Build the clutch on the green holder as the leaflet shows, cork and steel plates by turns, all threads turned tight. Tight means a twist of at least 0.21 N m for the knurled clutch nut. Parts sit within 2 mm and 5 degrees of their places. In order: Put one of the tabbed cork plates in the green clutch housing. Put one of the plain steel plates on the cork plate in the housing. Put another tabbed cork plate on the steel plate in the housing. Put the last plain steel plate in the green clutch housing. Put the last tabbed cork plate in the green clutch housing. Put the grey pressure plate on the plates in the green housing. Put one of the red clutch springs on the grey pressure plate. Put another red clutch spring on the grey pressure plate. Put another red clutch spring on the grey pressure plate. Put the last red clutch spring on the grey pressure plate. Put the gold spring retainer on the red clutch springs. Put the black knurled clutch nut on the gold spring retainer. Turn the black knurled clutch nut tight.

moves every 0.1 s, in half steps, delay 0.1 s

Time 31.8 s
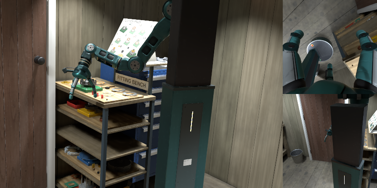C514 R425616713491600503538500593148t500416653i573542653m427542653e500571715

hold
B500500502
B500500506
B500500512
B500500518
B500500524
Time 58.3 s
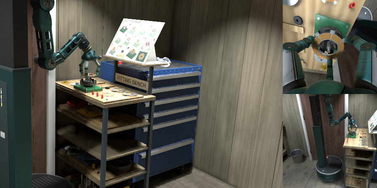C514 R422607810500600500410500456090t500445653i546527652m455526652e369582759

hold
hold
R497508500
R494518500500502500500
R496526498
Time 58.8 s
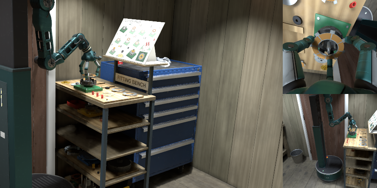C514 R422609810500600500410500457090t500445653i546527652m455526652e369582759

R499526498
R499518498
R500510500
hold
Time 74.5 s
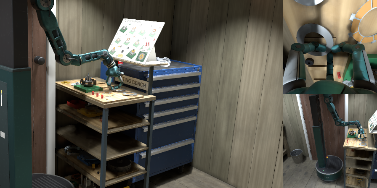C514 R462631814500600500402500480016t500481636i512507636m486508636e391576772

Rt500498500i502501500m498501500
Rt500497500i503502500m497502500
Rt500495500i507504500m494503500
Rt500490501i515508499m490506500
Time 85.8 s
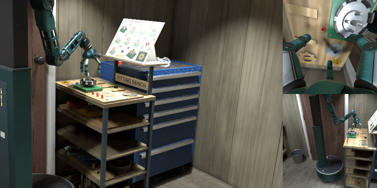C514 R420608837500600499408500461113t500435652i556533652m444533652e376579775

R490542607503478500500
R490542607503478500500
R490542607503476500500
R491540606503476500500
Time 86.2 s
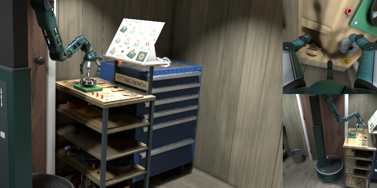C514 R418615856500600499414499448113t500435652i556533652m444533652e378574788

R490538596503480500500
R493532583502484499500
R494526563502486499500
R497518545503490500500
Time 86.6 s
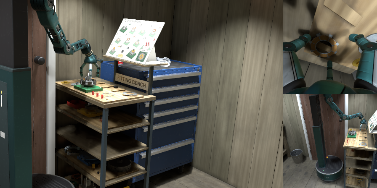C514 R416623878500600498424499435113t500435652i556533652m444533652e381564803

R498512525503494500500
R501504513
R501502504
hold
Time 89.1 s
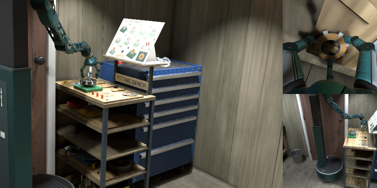C514 R415626881500600500423500436090t500444652i545526652m455526652e381562806

R511454406498530501500
R513454402498532501500
R513452399498532501500
R513454399497532500500
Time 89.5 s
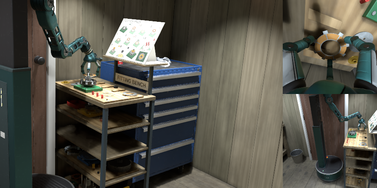C514 R417617863500600501412501452090t500444652i545526652m455526652e379571793

R513452399497532500500
R513452399498532501500
R514452398498532501500
R514456398497532500500
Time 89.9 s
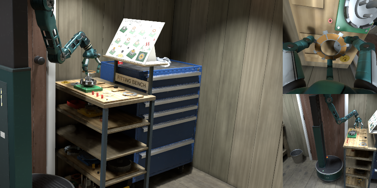C514 R420607842500600501404501473090t500444652i545526652m455526652e377577782

R514466398497532500500
R513480402498532501500
R513502414498528501500
R511522430497522500500
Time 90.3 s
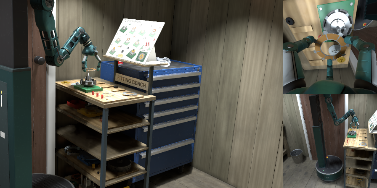C514 R422600821500600501400500495090t500444652i545526652m455526652e376580773

R506536458497514500500
R503536482
R502526496
R500512500
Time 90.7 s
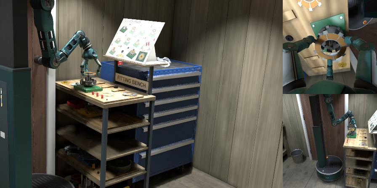C514 R423606811500600501400500506090t500444652i545526652m455526652e373581765

hold
R500500500
hold
hold
R497508500
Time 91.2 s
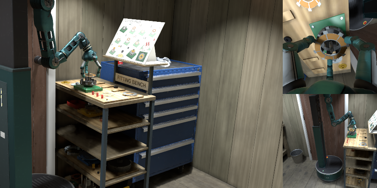C514 R423607811500600500400500506090t500444652i545526652m455526652e372582765

R494518500
R496524498
R499524498
R500518500
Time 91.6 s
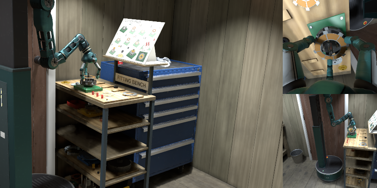C514 R423611811500600500400500506090t500444652i545526652m455526652e371582763

hold
hold
R500500500
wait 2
Rt500511499i486492498m514492498
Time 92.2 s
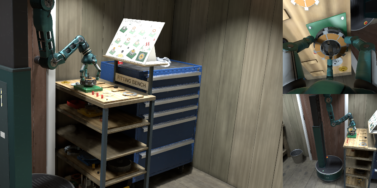C514 R423613811500600500400500506090t500444652i545526652m455526652e371582762

Rt500499500i500500501m500500501
R500498500i501500500m499500500
Rt500499500i501501500m499501500
Rt500498500i501501500m499501500
Rt500497500i502501500m498501500
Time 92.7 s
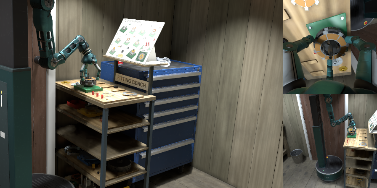C514 R423613811500600500400500506095t500442652i547527652m452528653e371582762

Rt500494500i506504500m494503500
Rt500497500
Ri504502500
Rt500501500
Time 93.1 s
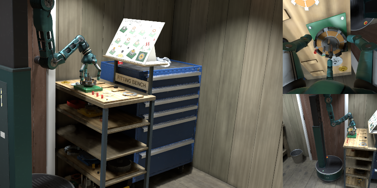C514 R423613811500600500400500506106t500438652i553530653m447531653e371582762

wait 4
R513492497
R530484492
R559486486500496500500
R584498480500494500500
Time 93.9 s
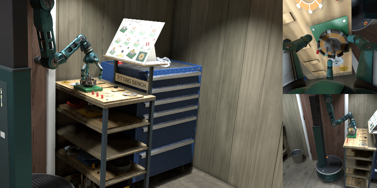C514 R427611810500600500400500506106t500438652i553531653m447531653e372582764

R600508474500494500500
R607514474500494500500
R607520474499494498500
R607524474500492497500
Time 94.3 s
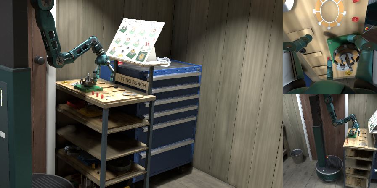C514 R447613805499600500400499501106t500438652i553531653m447531653e381580767

R607528474500492497500
R604528473500494497500
R604528473500494497500
R602528475502494499500
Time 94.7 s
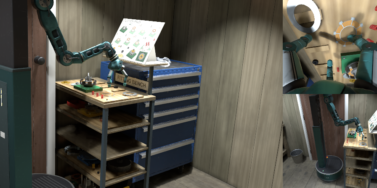C514 R469618799499600500400499496106t500438652i553531653m447531653e393576769

R592524478502494499500
R579520481500494497500
R559516486
R543512492500496497500
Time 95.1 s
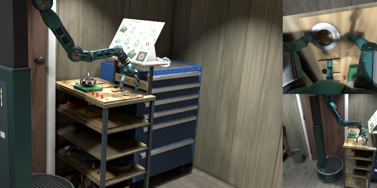C514 R487623794499600500400499492106t500438652i553531653m447531653e407569770

R524506495
R511502498
hold
hold
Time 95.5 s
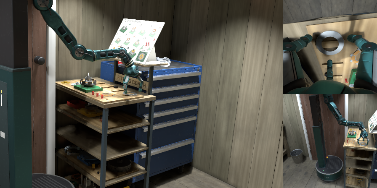C514 R492624793500600500400500491106t500438652i553531653m447531653e412566770

hold
R498516501t500506500i496498500m504498500
R498528501
R498528501i496498500m504498500
R501518502i496498500m504498500
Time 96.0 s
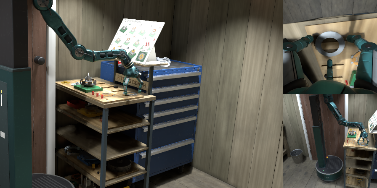C514 R492627793500600500400500491099t500443652i550529653m449529653e412566770

Ri496498500m504498500
R500502500t500501500i496498500m504498500
Rt500503500i496498500m504498500
Rt500505500i496498500m504498500
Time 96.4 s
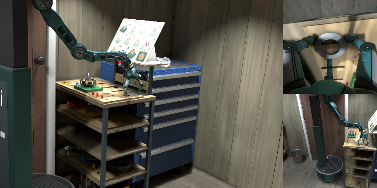C514 R492629793500600500400500491093t500444652i547527653m453527653e412566770

Rt500505500i496498500m504498500
Rt500505500i496498500m504497500
Rt500503500i495497500m505497500
Rt500511499i485491498m515491498
Rt500519497i475486495m525486495
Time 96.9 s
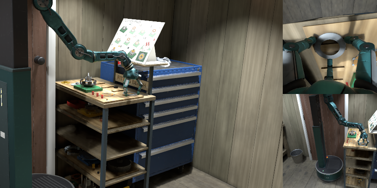C514 R492629793500600500400500491087t500449652i545526653m454526653e412566770

Rt500521496i473484493m527484493
R498500501
R489484502
R474468507
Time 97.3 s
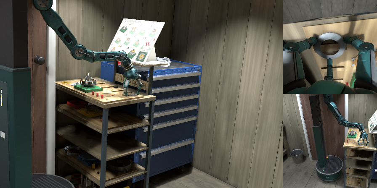C514 R492629793500600500400500491083t500450652i543525652m456525652e412566770

R448456513
R424454519
R408454522
R403454526
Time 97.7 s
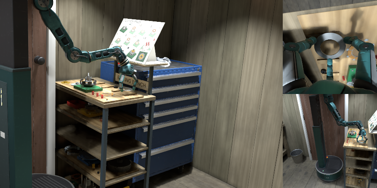C514 R482622796501600500400501491083t500450652i543525652m456525652e403572769

R403454526
R403452526
R402452524
R402452524500498503500
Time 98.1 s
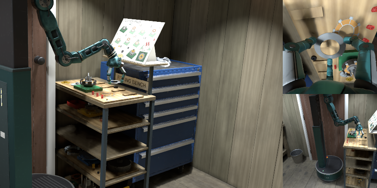C514 R462612801501600500400501491083t500451652i543525652m456525652e390577768

R402454524
R403456526
R402466527
R403480526
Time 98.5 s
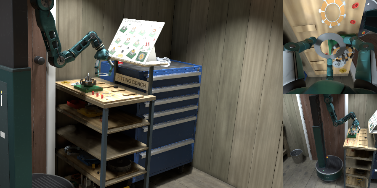C514 R442602806501600500400501490083t500451652i543525652m456525652e381580768

R415504521
R435522517
R460534511
R481536506
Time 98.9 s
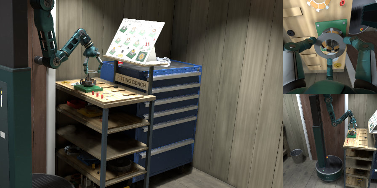C514 R425602810501600500400501490083t500451652i543525652m456525652e373581765

R497526503
R501512502
hold
hold
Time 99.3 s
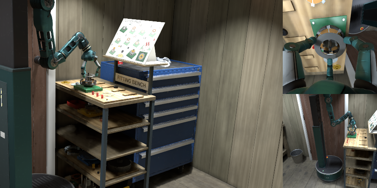C514 R422607811500600500400500490083t500451652i543525652m456525652e371582763

R500512500
R500524500
R500528500
R500522500
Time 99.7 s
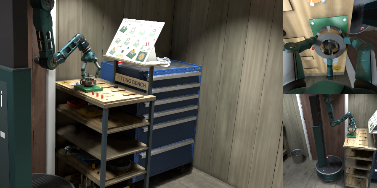C514 R422611811500600500400500490083t500451652i543525652m456525652e370582762

R500512500
R500506500
hold
hold
Rt500515497i480489496m520489496
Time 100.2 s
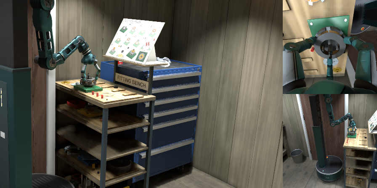C514 R422613811500600500400500490084t500450652i544525652m456525652e370582761

Rt500505499i493496499m507496499
R500498500t500499500i501500500m499500500
Rt500499500i501501500
Rt500499500i501501500m499501500
R500500500t500498500i501501500m498501500
Rt500494500i504503500m495503500
Rt500494500i505503500
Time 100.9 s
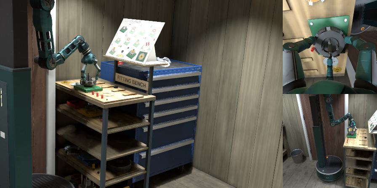C514 R422613811500600500400500490088t500448652i546526652m454526652e370582761

hold
hold
hold
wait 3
R500490500
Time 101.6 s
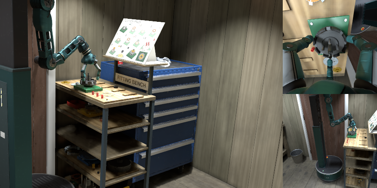C514 R422613811500600500400500490099t500442652i550529652m450529652e370582761

R500480500
R500482500
R500492500
R500498500
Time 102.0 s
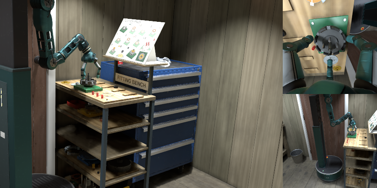C514 R422610811500600500400500490099t500442652i550529652m450529652e370582762

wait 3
Rt500498501i501501501m499501501
Rt500492502i507504502m493504502
Rt500486502i514508501m486508501
Rt500479500i518511500m482511500
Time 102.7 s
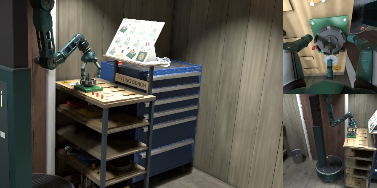C514 R422610811500600500400500490111t500436654i555532654m445532654e370582762

Rt500483498i515509498m485509498
Rt500490498
Rt500495499
hold
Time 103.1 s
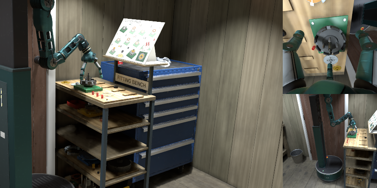C514 R422610811500600500400500490148t500417653i572541653m428541653e370582762

Rt500499500
Rt500501500
R509494492t500508500i495497500m505497500
R524484479500502500500t500513500i490494500m510494500
R542476463500504500500t500512500i490494500m511494500
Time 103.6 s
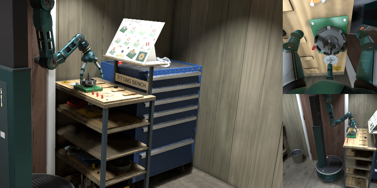C514 R423610811500600500401500490148t500418653i571541652m429541652e370582762

R553474451500506500500t500508500i490494500m510494500
R558482447500506500500t500505500i490494500m510494500
R559500449500506500500t500504500i490494500m511494500
R559522449499506498500t500505500i490494500m510494500
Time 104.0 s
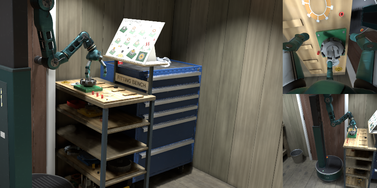C514 R433605802500600500400500494118t500431653i558533653m443533652e374582762

R556540449499508498500t500507500i490494500m511494500
R555550450t500508500i490494500m511494500
R553554451500506500500t500509500i490494500m510494499
R552554453499506498500t500509499i490494494m510494493
